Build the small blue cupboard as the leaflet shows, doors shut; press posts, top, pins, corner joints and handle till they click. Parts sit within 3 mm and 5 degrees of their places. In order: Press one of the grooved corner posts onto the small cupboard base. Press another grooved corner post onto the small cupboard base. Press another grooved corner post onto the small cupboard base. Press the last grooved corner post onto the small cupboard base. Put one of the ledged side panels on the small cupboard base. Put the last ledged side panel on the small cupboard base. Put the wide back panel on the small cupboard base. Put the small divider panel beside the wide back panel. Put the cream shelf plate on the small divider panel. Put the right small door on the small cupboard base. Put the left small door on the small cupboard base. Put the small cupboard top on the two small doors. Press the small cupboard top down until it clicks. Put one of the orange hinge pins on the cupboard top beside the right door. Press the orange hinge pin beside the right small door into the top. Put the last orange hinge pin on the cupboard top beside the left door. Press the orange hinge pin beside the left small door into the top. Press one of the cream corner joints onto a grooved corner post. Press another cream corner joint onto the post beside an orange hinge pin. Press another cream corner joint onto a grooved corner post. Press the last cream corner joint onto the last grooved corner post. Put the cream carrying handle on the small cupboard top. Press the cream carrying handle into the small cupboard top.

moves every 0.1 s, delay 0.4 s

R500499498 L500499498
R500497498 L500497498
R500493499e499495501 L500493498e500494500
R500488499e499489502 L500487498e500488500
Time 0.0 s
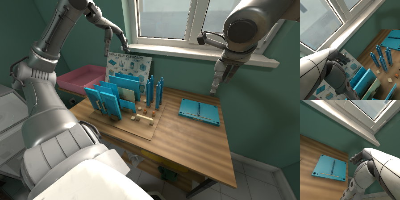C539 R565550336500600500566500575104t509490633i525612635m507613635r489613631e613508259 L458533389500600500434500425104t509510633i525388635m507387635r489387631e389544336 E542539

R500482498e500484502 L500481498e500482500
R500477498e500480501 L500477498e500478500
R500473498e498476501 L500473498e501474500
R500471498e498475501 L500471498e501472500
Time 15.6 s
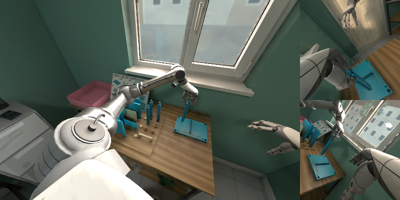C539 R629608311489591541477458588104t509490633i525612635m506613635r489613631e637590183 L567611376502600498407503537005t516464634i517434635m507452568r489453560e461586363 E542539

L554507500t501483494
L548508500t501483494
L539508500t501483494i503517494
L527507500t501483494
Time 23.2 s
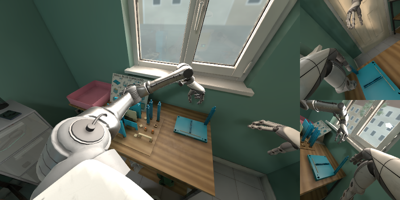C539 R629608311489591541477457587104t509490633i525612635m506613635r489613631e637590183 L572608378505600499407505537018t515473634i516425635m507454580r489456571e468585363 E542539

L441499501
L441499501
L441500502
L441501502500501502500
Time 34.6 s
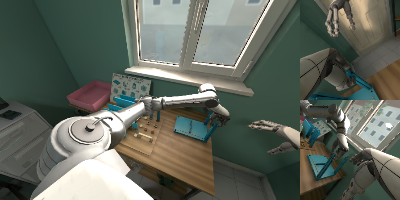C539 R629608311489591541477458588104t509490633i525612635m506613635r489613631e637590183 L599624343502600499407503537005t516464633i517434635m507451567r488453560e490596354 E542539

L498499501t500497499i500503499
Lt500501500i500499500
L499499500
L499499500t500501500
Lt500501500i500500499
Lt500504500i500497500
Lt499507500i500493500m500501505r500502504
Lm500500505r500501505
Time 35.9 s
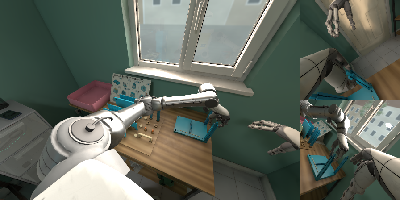C539 R629608311489591541477458588104t509490633i525612635m506613635r489613631e637590183 L599624343502600499407502536017t515472634i517426635m507452571r488454563e490596353 E542539

L476469512
L461481521e470496511
L451494527
L448499529499501500500
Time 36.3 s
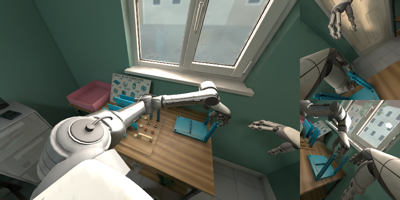C539 R629608311489591541477458588104t509490633i525612635m506613635r489613631e637590183 L598619344502600499407503536019t515473634i517425635m506453578r489456570e490593355 E542539

L448499529
L447500528
L448500528
L448500528
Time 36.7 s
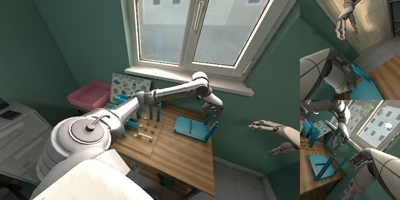C539 R629608311489590541477457587104t509490633i525612635m506613635r489613631e637590183 L585611351503600500407503536018t515473634i517425635m507453580r489457571e478591359 E542539

L448499529
L448499529
L448499528
L448499528
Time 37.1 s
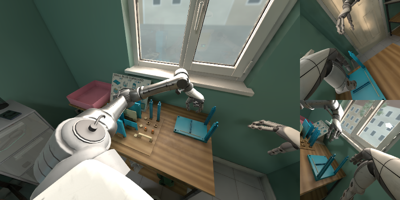C539 R629608311489591541477457587104t509490633i525612635m506613635r489613631e637590183 L565611362504600499407504537018t515473634i517425635m507453580r489457571e459590361 E542539

L448499528
L449498528
L456499523
L466500518
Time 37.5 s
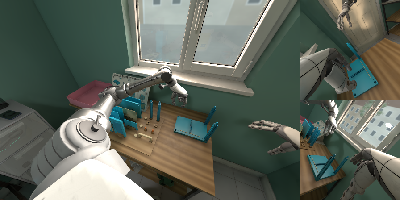C539 R629608311489591541477458587104t509490633i525612635m506613635r489613631e637590183 L544610374504600499407504537018t515473634i517425635m507453580r489457571e440586360 E542539

L477501512
L486501507
L493502503
L497501500500500500500
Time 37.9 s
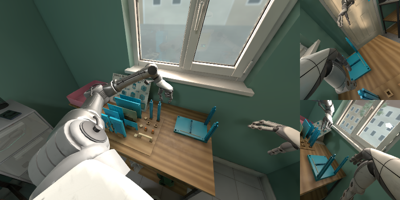C539 R629608311489591541477458587104t509490633i525612635m506613635r489613631e638590183 L524610385504600499407504537018t515473634i517425635m507453580r489457571e426581358 E542539

hold
hold
hold
hold
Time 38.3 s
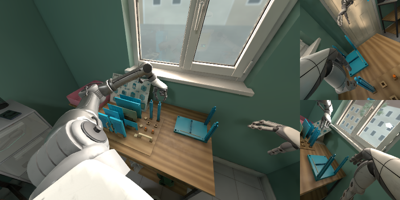C539 R629608311489591541477458588104t509490633i525612635m506613635r489613631e638590183 L518611389503600499407503537018t515473634i517425635m507453580r489457571e422580356 E542539

hold
L501499498
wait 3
L499505499
L499511499
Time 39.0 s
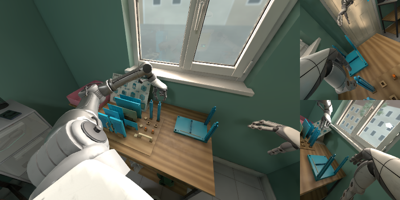C539 R629608311489591541477458588104t509490633i525612635m506613635r489613631e638590183 L517611389503600499407504537018t515473634i517425635m507453580r489457571e422580356 E542539

L500520499
L500525499
L500523498
L499516498
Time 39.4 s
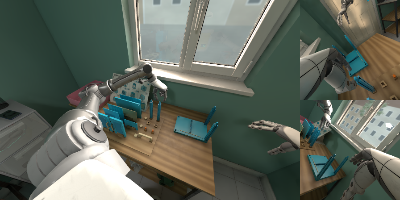C539 R629608311489591541477458588104t509490633i525612635m506613635r489613631e638590183 L518613389503600499407504537018t515473634i517425635m507453580r489457571e422580356 E542539

L499509499t500497501i499503501
L500503499t501493501i500507501
Lt501490500i500510500
Lt501495500i500507500
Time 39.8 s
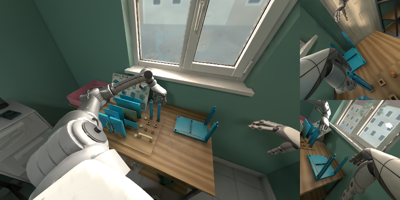C539 R629608311489591541477458588104t509490633i525612635m506613635r489613631e638590183 L518622389503600498407504537018t515473634i517425635m507453580r489457571e422585354 E542539

Lt501496500i501505500
Lt500496499i501506498
L499498499t501489497i502511496m500500497r500500498
L499496499t501484494i502516494r500500497
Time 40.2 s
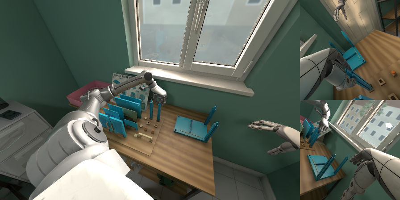C539 R629608311489591541477458588104t509490633i525612635m506613635r489613631e638590183 L518624389503600499407504537007t516466634i516432636m507453580r489457571e422586354 E542539

L500493499t501483494m500500496r500500497
L500490498t501484494i502516494m500500497r500500497
L500488498t501484495i503516494m500500497r500500497
L499488499t501484495m500500497r500500497
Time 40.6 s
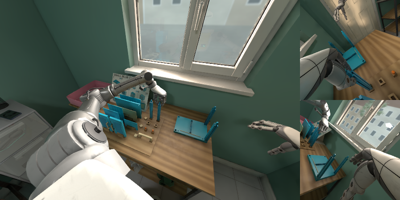C539 R629608311489591541477458588104t509490633i525612635m506613635r489613631e638590183 L518623389503600499407504537006t516466634i517434635m507453578r489456570e422586354 E542539

Lt501483495m500500497r500499497
L499497499t501483495m500500497r500499497
L500499499t501483495m500500497r500499497
Lt501483495m500500497
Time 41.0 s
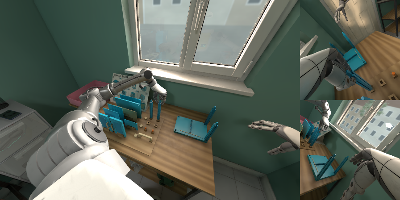C539 R629608311489591541477458588104t509490633i525612635m506613635r489613631e638590183 L518620388503600499407504537005t516465634i517435635m507453574r489456566e422584354 E542539

L500497499t502483495m500499497r500499498
L501490499t502483495
L505482500t502483495r499498499
L519474502t502483495
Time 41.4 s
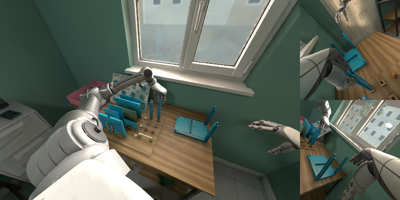C539 R629608311489591541477458588104t509490633i525612635m506613635r489613631e638590183 L518619389503600499407504537005t516465634i517435635m507453570r489455562e422584355 E542539

L534472505t502483495
L548481507t502483495
L555495508t502483495
L558506509t502483495
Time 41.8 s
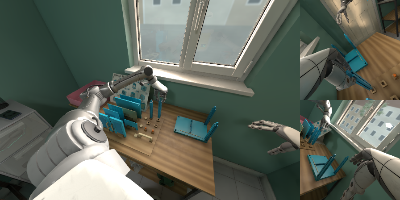C539 R629608311489591541477458588104t509490633i525612635m506613635r489613631e638590183 L519614389503600499407504537006t516465634i517435635m507452568r489453560e423582356 E542539

L556512509t502483495
L550515507t502483494
L543515506t502483494
L531513504t502483494
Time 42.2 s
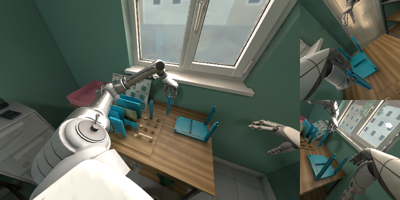C539 R629608311489591541477458588104t509490633i525612635m506613635r489613631e637590183 L539609393503600498407503537006t516465634i517435635m507452568r488453560e440581362 E542539

L520510502t502484495
L510507501
L505505500
L502503500
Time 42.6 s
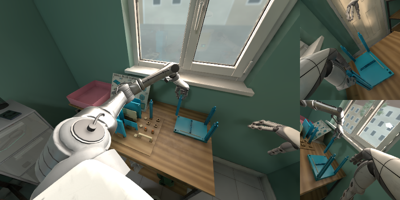C539 R629608311489591541477458588104t509490633i525612635m506613635r489613631e637590183 L558615396503600498407503537005t516465634i517435635m507452568r488453560e461583364 E542539

L501502500
hold
hold
hold
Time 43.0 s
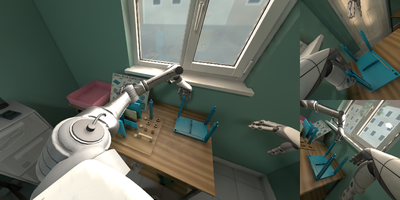C539 R629608311489591541477458588104t509490633i525612635m506613635r489613631e637590183 L563618397503600498407504537005t516465634i517435635m507452568r488453560e467584363 E542539

hold
hold
L498499499
hold
hold
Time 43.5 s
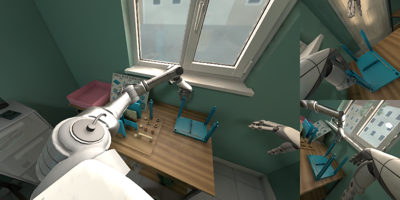C539 R629608311489591541477458588104t509490633i525612635m506613635r489613631e637590183 L563618397503600499407504537005t516465634i517435635m507452568r488453560e467584363 E542539

hold
L499500500
L499502500500499500500
L499503500500498500500
L499503499500498500500
L499503499
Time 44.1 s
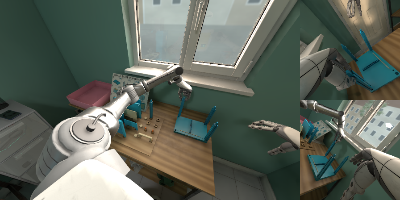C539 R629608311489591541477458588104t509490633i525612635m506613635r489613631e637590183 L563618397503600499407504537005t516465634i517435635m507452568r488453560e467584363 E542539

L499503499
L499504499
L499504499
L499503499
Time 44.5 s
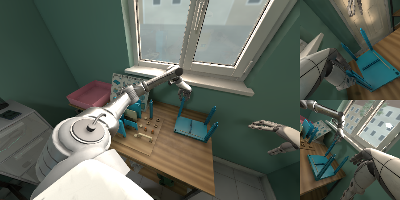C539 R629608311489591541477458588104t509490633i525612635m506613635r489613631e637590183 L563620397503600499407503535005t516465634i517435635m507452568r488453560e467585363 E542539

hold
hold
hold
L499502499t503480493i502518493
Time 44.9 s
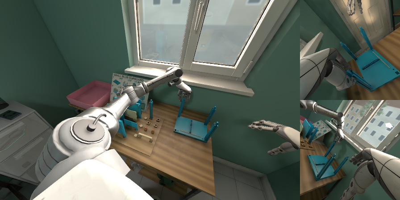C539 R629608311489591541477458588104t509490633i525612635m506613635r489613631e637590183 L563622397503600499406504535005t516465634i517435635m507452568r488453560e467586363 E542539

L498505498i502519493
L498508498t503479493i503519493
L499509499501501499500t503479493
L499511499t503480493
L499512499500500500500t503480493
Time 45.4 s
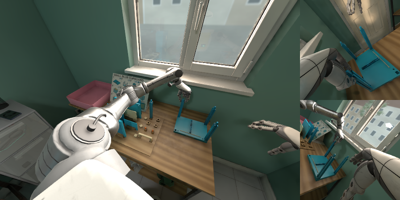C539 R629608311489591541477458588104t509490633i525612635m506613635r489613631e637590183 L563623397503600499406504535005t516465634i517435635m507452568r488453560e467586362 E542539

L499509500
L499505500t502481493i504520492
L499502500t502481493
L499500499t502480493
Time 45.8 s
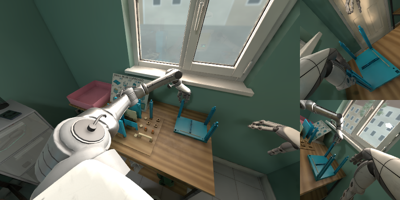C539 R629608311489590541477457587104t509490633i525612635m506613635r489613631e637590183 L563624398505600500407504536005t516464634i517435635m507452568r488453560e466588363 E542539

L498499499t502480493
Lt502480493
Lt502480493
Lt502481493
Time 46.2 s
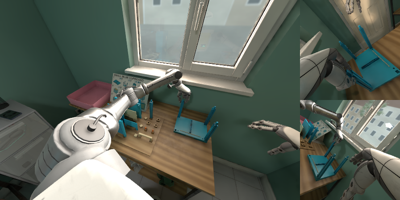C539 R629608311489591541477458588104t509490633i525612635m506613635r489613631e637590183 L563624398504600499407504536005t516465634i518435635m507452568r488453560e467588362 E542539

L499500499t501485496i501516495
L499499499t500495499i500505499
Lt500501500i501500500
Li501500500
Lt500501500i501500500
L499499499i500500499
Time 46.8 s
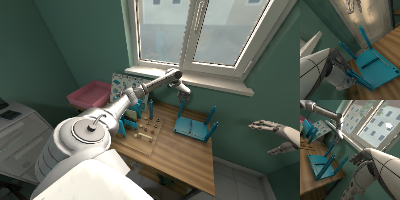C539 R629608311489591541477458588104t509490633i525612635m506613635r489613631e637590183 L563624397504600499407504535006t516465634i517434635m507452568r488453560e466588362 E542539

Lt500503500i500497500
Lt499506500i499493500m500501504r500502503
Lt499506500m500501507r500501505
Lm500502508r501501506
L499496499i499499500m499500507r501501506
L499488499m499500505r500501505
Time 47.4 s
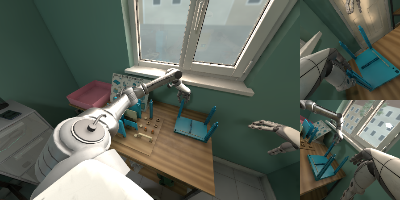C539 R629608311489591541477458588104t509490633i525612635m506613635r489613631e637590183 L563624397504600499407504536011t516468634i518430635m507452568r488453560e466588362 E542539

L497479499r500502504
L488469499
L476467498
L458478498
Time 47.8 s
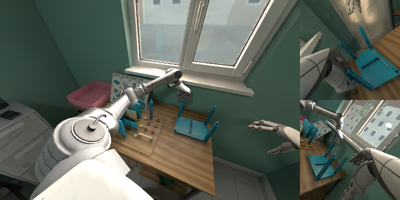C539 R629608311489591541477458588104t509490633i525612635m506613635r489613631e637590183 L562623397504600499407504536017t515473634i517425636m507454578r489455568e466587362 E542539

L445492498499501501500m500499501
L439499498
L439499498
L439499497
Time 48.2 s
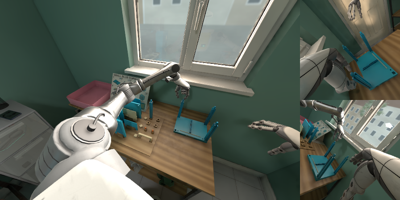C539 R629608311489591541477458587104t509490633i525612635m506613635r489613631e637590183 L556612397504600500407504536018t515473634i517425636m506454579r489457571e461583364 E542539

L439498497499501500500
L439498497e452488487
L444497497
L454498498
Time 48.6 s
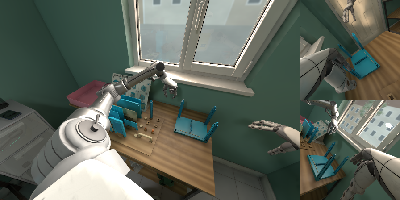C539 R629608311489591541477458587104t509490633i525612635m506613635r489613631e637590183 L533611396504600500407504536018t515473634i517425636m506453580r489457571e441583362 E542539

L468499498499501501500
L480502499
L489503499
hold
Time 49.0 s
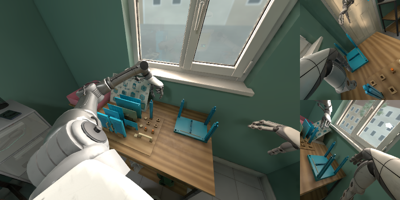C539 R629607311489591541477458587104t509490633i525612635m506613635r489613631e638590183 L510610395504600500407504537018t515473634i517425636m506453580r489457571e420578356 E542539

hold
hold
hold
hold
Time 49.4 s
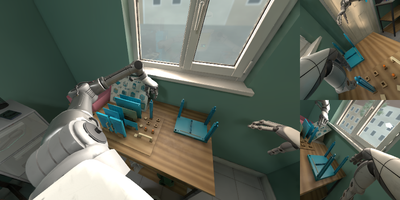C539 R629608311489591541477458588104t509490633i525612635m506613635r489613631e638590183 L502611395504600499407504537018t515473634i517425636m506453580r489457571e413576353 E542539

hold
L501499498
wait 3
L500505499
L500512499
L499521499
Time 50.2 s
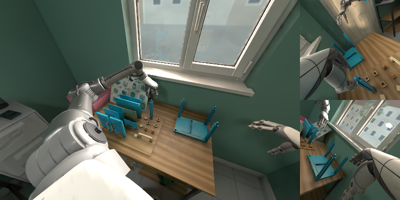C539 R629608311489591541477458588104t509490633i525612635m506613635r489613631e638590183 L502611395503600498407504538018t515473634i517425636m506453580r489457571e413576353 E542539

L499524499
L500522498
L500516498t500499500i500502500
L500509499t501496500i500506500
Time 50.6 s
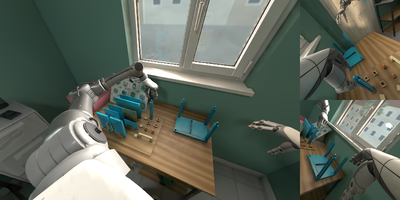C539 R629608311489591541477458588104t509490633i525612635m506613635r489613631e638590183 L503614395503600498407504538018t515473634i517425636m506453580r489457571e413578353 E542539

L500503499t501492500i500509500
Lt502491501i500506500
L500499498t500497501i500506500
Lt500501499i500503499
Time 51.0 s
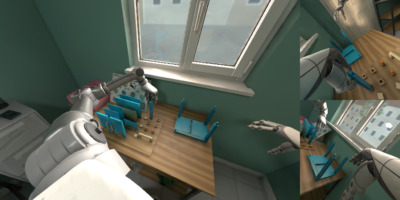C539 R629608311489591541477458588104t509490633i525612635m506613635r489613631e638590183 L502623395503600498407504538017t515473634i517426636m507453580r489457571e414582351 E542539

Lt500495497i501509497m500500499r500500499
L500498499t501486495i502513495m500500496r500500497
L500496499t502482495i503515495r500500497
L500492499t501483495m500500497r500500497
